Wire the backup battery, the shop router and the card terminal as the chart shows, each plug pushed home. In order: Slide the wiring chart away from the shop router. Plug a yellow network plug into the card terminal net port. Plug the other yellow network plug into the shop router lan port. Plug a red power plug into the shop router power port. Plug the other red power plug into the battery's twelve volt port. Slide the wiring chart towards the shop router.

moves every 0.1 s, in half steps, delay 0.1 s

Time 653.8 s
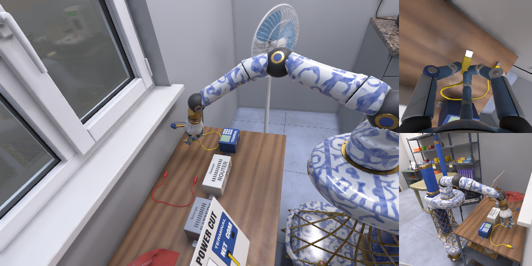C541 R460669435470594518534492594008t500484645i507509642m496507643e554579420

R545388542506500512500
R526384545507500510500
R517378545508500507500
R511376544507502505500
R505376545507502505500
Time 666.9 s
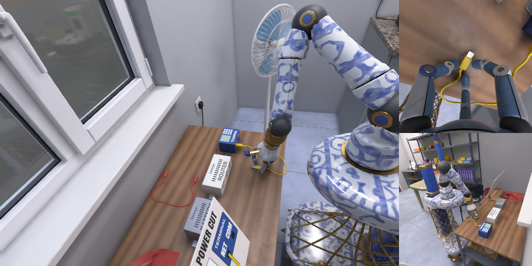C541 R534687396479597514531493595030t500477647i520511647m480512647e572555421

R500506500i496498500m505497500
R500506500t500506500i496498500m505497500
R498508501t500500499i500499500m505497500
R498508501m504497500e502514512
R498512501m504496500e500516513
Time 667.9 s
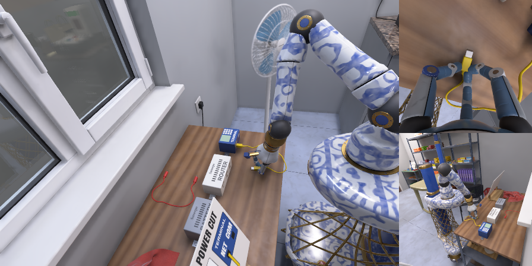C541 R533689395479597513530494595008t500485644i507509643m496508643e571559423

hold
Ri470477469
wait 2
R501506506
R501500506502502499500
R500490504
R497478499500502500500
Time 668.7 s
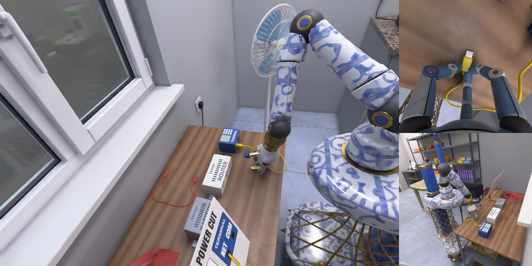C541 R534689396479597513531494595008t500485644i507509643m496508643e572558423

R490466494497506499500t500526484i474480476m526479474
R479462491495510498500t500522488i479483482m521482480
R466468486490516498500
R457478482488520499500
R453496484488520499500e482510496
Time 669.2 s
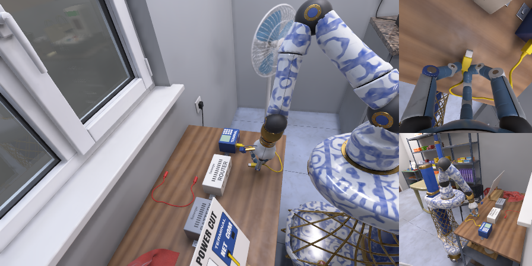C541 R529681394481597511538497592008t500484645i507509643m496507643e572550416

R457512486491518500500
R469516493493512499500
R482510496496508500500
R490506498
R495504498
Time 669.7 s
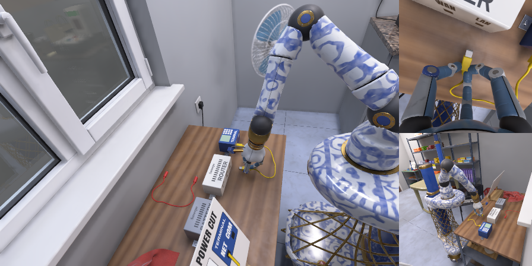C541 R520682391482598506551504586008t500484645i507509643m496507643e567554416

hold
R498500501
hold
hold
hold
R500500500500502500500
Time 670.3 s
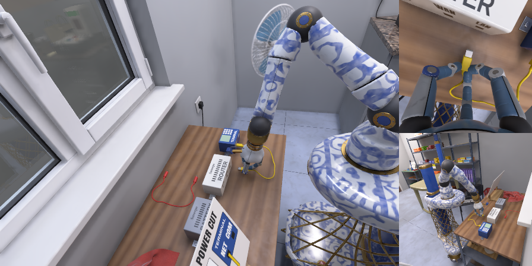C541 R519683391482598506551504586008t500484645i507509643m496507643e567555416

R496498502
R492498502499502498500
R490500503
R490500503496502497500
R489498506496502497500
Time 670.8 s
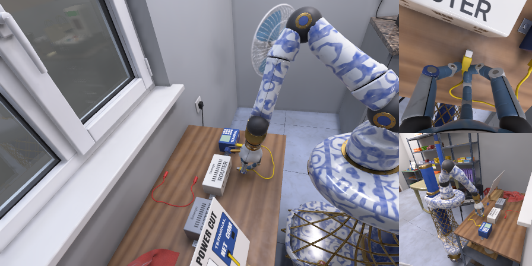C541 R517683391484599505553505585008t500484645i507509643m496507643e566555416

R489498506
R489500506499502498500
R489500506498502496500
R488500504496502497500
R488498504497502499500
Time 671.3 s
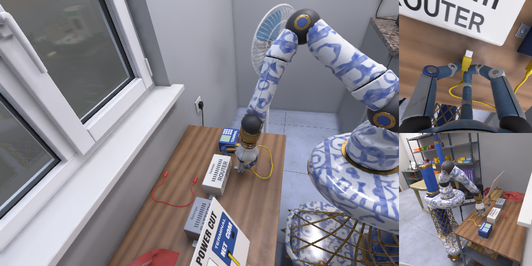C541 R515683392486599503554505584008t500484645i507509643m496507643e566556417

R489498506499502498500
R489500506499502498500
R488500504
R490500503
R488498504
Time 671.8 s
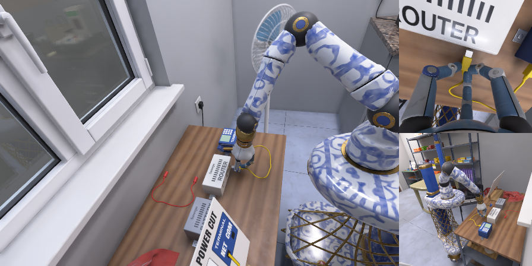C541 R512683394487599502555505583008t500484645i507509643m496507643e566558419

R488500504
R488500504
R489500506
R488498506500500500500t500525485i477482480m523482478
R487498505t500528482i474480475m526480473
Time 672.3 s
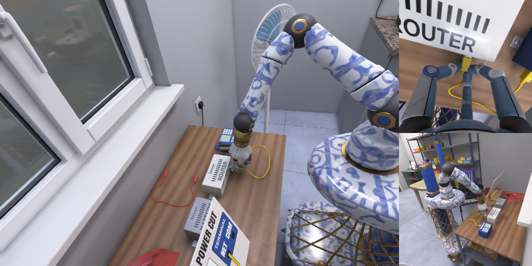C541 R509683395487599502555505583008t500484645i507509643m496507643e565560419

R487498505t500531480i471478471m529478469
R483498507t500532478i470478469m530477466
R481500507
R479500507
R481498507
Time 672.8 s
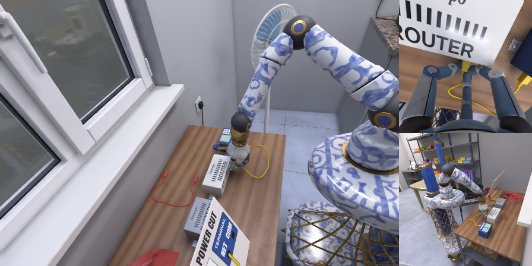C541 R507683395488599502555505583008t500485645i505510643m495507643e565561420

R481498507
hold
hold
hold
R488500504
R495500503
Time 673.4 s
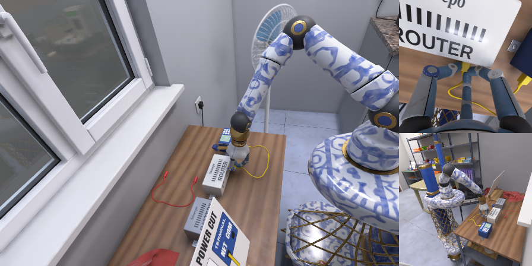C541 R507682395487599502556506583008t500485645i504510642m495507643e564561419

R500500500
R504500498
hold
Rt500530480i474478473m529479470
Rt500527483i477480477m526481474
Rt500523487i481483483m522483480
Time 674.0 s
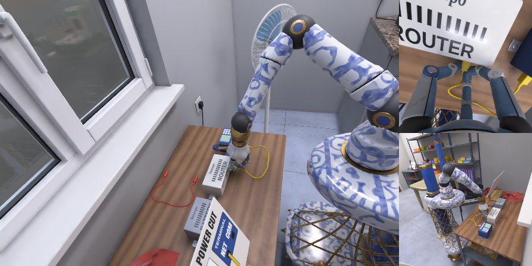C541 R507683395487599502555505583007t500484645i505509643m495507643e565560419

Ri481485483m522484481
Rt500518491i486488489m515487487
R502498499t500507498i498495499m501495498
R505496497t500499501i507501503m491502503
R507490496t500497501i511502504m487503504
R510480497t500494500i514503503m482505503
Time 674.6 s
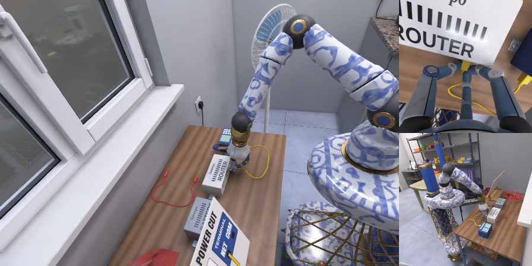C541 R508682395487599502555506583010t500482647i507510644m494507644e565560419

R510472497t500494500i512502502m482505503
R509474495t500496500i506501501m485504502
R505476497498502501500t500499500i501500500m497501501
R500472496497506508500t500501500m503499500
R493464495497512515500i498499499m506499499
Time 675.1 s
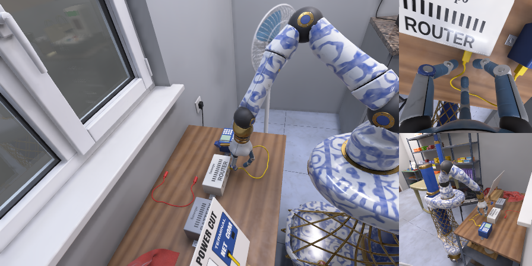C541 R510676394486599502556506583036t500476647i521512647m474513647e569555418

R476464492494524528500m504499499e520462478
R461466491493532538500e513464473
R454470486488536542500e514488497
R451474483487538545500e520530543
R444474484487540548500e522570577
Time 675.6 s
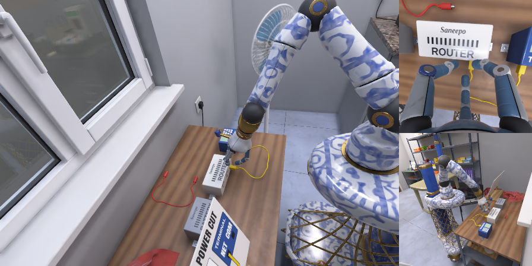C541 R501667391458591503570530565030t500477647i520511646m480512647e574550417

R440470484487542549500
R438472485488542542500
R438480485490544528500
R436494486491546505500
R436506486493546481500e419514448
